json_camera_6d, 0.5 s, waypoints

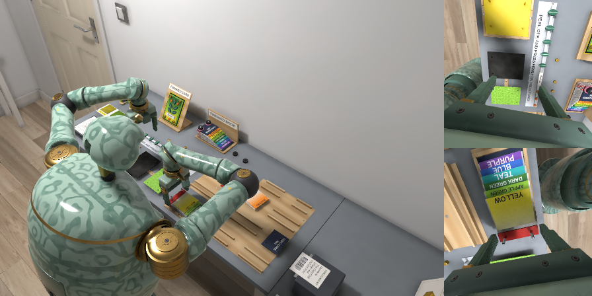R -171 177 1374, 1 75 67, -65 51 -56, 88. L -313 -62 1467, 0 74 67, 77 -43 47, 88. Base. Camera 1096, 0 -74 -67
{"right": {"position": [-0.171, 0.177, 1.374], "rotation": [0.757, 0.431, -0.492, -0.654, 0.507, -0.561], "gripper": 0.088}, "left": {"position": [-0.313, -0.062, 1.467], "rotation": [-0.640, -0.519, 0.567, 0.769, -0.431, 0.473], "gripper": 0.088}, "base": [0.000, 0.000, 0.000]}

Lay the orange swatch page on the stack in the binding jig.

{"right": {"position": [-0.161, 0.157, 1.358], "rotation": [0.757, 0.431, -0.491, -0.653, 0.509, -0.561], "gripper": 0.088}, "left": {"position": [-0.313, -0.062, 1.467], "rotation": [-0.640, -0.519, 0.567, 0.769, -0.431, 0.473], "gripper": 0.088}, "base": [0.000, 0.000, 0.000]}
